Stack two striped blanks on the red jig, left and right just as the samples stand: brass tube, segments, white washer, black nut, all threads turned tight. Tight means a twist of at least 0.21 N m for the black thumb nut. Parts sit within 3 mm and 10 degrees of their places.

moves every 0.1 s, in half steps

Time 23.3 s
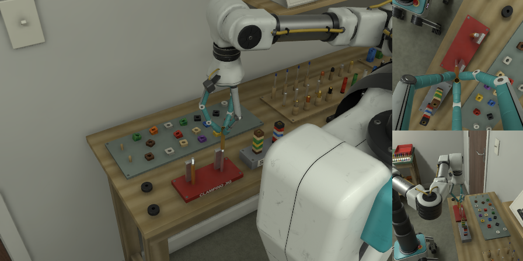C538 R510652439499600502449498586007t500489699i507504700m491504700e601589443

hold
R499514498
R499530498
R501548497i497496498m505498498
R501556496
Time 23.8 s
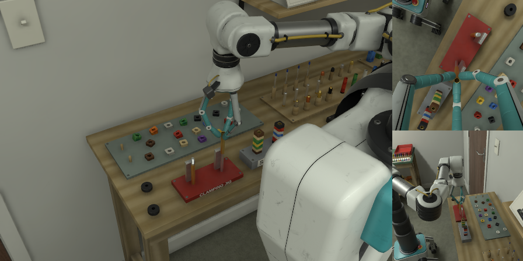C538 R510657439500600502449498586007t500489699i508504700m491504699e601590442

R501562496
R499562496
R499554498
R499544498
R501534497
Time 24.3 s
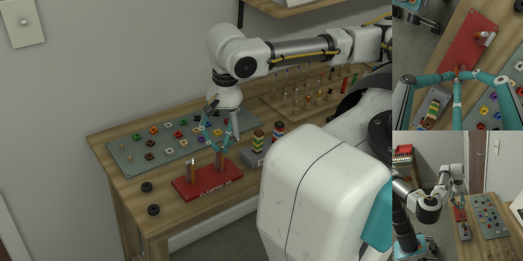C538 R510669439500600502449498586007t500489699i508503699m491504699e602595441

R501526496
hold
hold
hold
R499500498
hold
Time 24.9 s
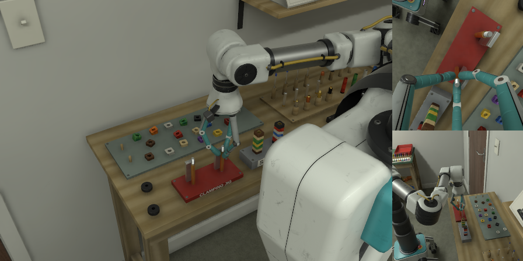C538 R510671439499600502449498586007t500489699i508503699m491504699e602597440

hold
hold
R499496496t500503499i497498499m504499499
R499494496t500501500i499499500m501500500
R501488496t500499500i501500500m499500500
R501480496t500499500i501501500m499501500
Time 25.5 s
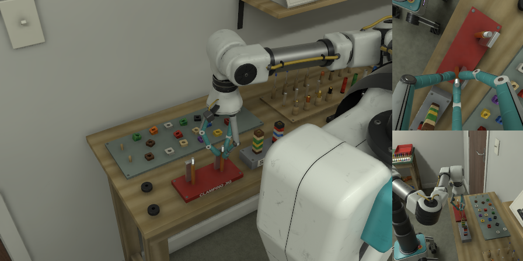C538 R510671439499600502449498586008t500488700i509504700m490504700e602597440

R501460496t500498500i502501500m499501500
R495444498t500497500i502501500m498501500
R470438506t500494500i506504500m495503500
R438446516t500490500i510506500m491506500e443484520
R405472525499498498500i509506500m492506500
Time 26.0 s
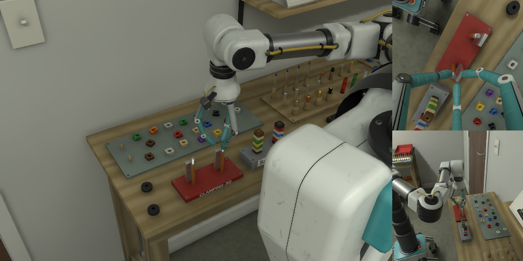C538 R507662440499600502449498586023t500481700i515508700m484508700e598594442

R382498533499496498500
R374524534
R372540535500496500500
R375548536
R377552535501496502500
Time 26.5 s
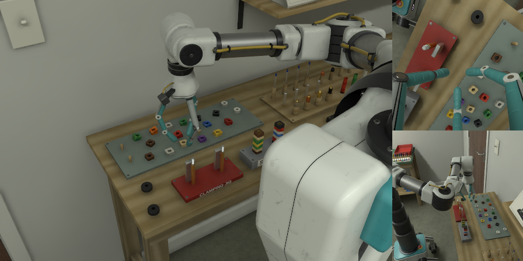C538 R483666447500600500447500585035t500476700i521512700m479512700e574598444

R384552533500496500500
R392550530
R411540523501498502500e411510483
R432532518501498502500
R459518510
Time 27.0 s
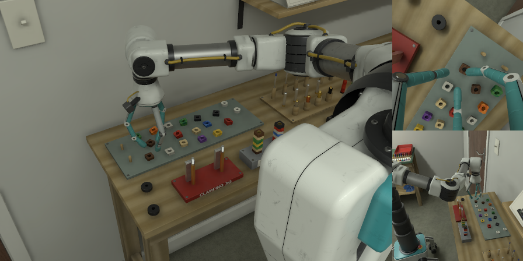C538 R462676453501600499445501584035t500476700i521512700m479512700e553601441

R480508505
R492500501
hold
hold
hold
R502512493497500499500
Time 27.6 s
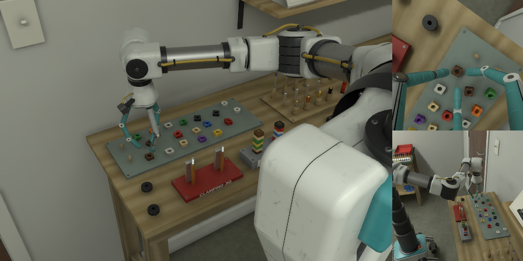C538 R460677454500600500445500583035t500476700i521512700m479512700e551601441

R505528490494500496500
R507540489494500494500
R505544490494502496500
R504540492
R502532495
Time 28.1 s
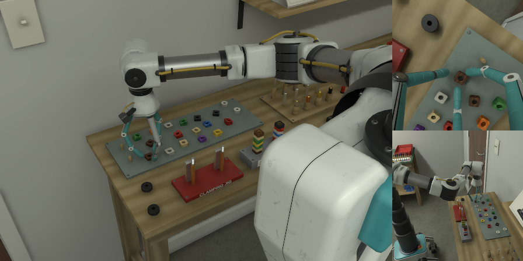C538 R461685453503600496446505584035t500476700i521512700m479512700e549604439

R501520496
hold
hold
hold
Rt500505500i495498500m505498500
hold
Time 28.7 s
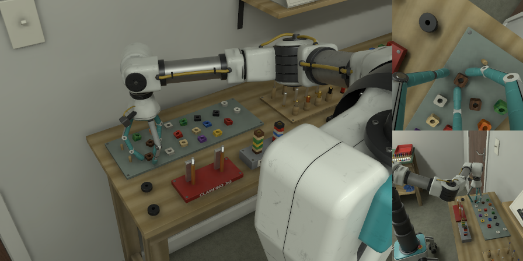C538 R461687453503600496446505584032t500478700i520511700m480511700e549606438

Rt500505500i495498500m505498500
Rt500505500i496497500m504497500
Rt500505500i496497500m505497500
Rt500505500i500500499m501500500
R501500497t500505500i500501500m500501500
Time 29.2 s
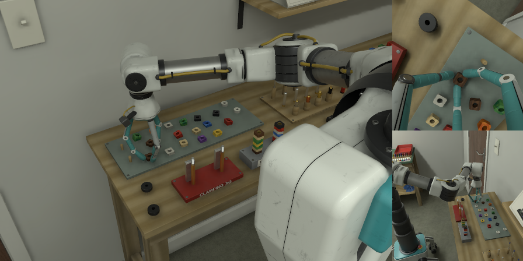C538 R461687453503600496446505584020t500487700i516508700m484509700e549606438

Rt500505500
Rt500505500i499500500
Rt500501500
Rt500501499i496498499m504498499
Rt500501499
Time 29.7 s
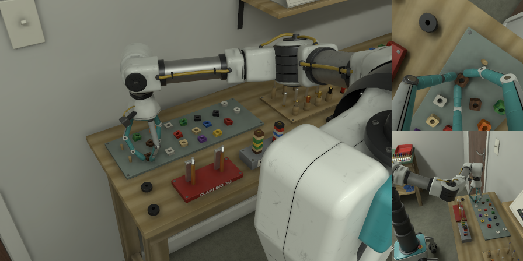C538 R461687453503600496446505584018t500492699i517509700m484509700e549606438

R501488497
R503468497
R512442487
R530422470e537468521
R553410452500502500500
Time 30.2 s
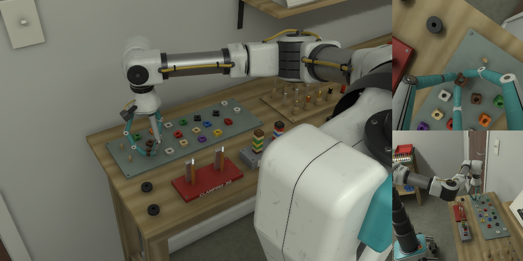C538 R463680451503600496446505584017t500492699i516509700m484509700e552603440

R573408436
R586412425499504498500
R595420415499504498500
R597438415499504498500
R595460415499504498500
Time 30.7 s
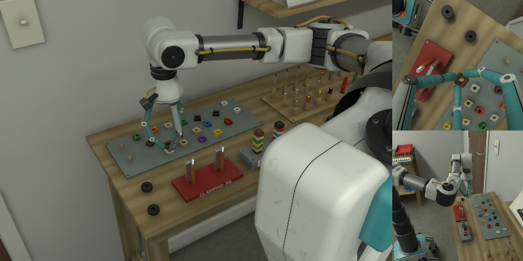C538 R479664437502600497448504585017t500492699i516509700m484509700e569598444

R584482426
R566494441e559496500
R545498459
R525500474
hold
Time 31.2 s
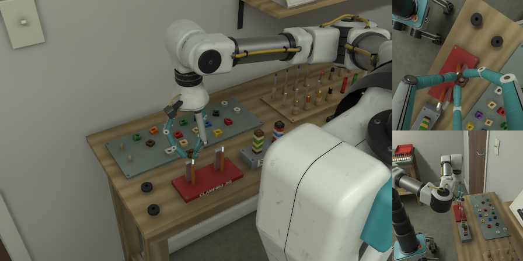C538 R492662427502600497449504586017t500492699i516509700m484509700e579598444

hold
hold
hold
R501504496498504501500
R501510496
R502518495
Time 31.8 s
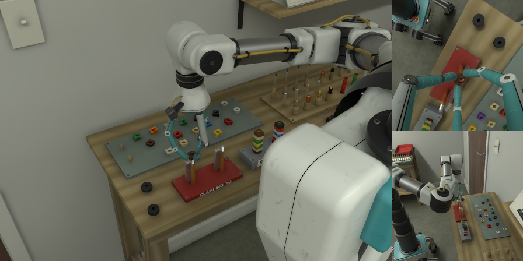C538 R492663426503600496450505586017t500492699i516509700m484509700e580598444

R501524496500502500500
R501530496
R499532498
R499534498
R499534498m504499499
